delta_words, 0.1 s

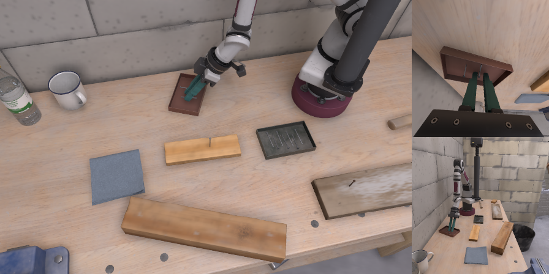R -45 727 627, -52 85 -1, 2 0 -100, 13. Camera 1629, 1 84 55, 100 -1 0

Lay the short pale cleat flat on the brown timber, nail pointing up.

R left 1 up 12 near 2
